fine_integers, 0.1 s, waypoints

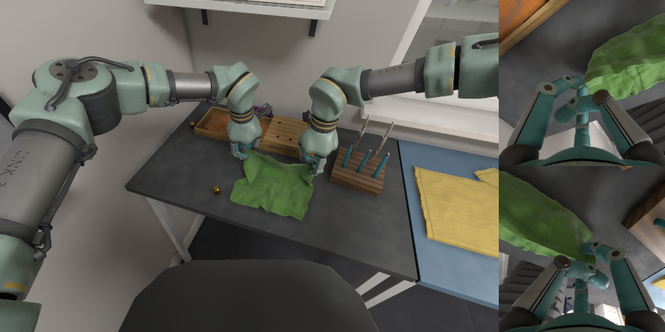R 526 -180 95, -1 0 -100, -34 -94 0, 14, tips 0 28 101, 8 3 145, -8 3 146. L 591 -2 96, 13 -8 -99, -34 -94 3, 14, tips 0 -28 101, 8 -3 146, -8 -3 146. Base. Head -1 47. Camera 107 -2 566, 68 -1 -74, -1 -100 0
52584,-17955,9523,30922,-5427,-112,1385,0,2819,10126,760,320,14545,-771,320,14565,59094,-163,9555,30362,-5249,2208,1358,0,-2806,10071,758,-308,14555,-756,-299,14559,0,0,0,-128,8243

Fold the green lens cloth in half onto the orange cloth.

55518,-18983,6509,30967,-5422,6,0,0,2813,10225,405,242,14401,-354,253,14388,62082,-1277,6551,30152,-5215,2727,0,0,-2851,10173,445,-284,14467,-344,-224,14380,25,10,-1,-136,8191
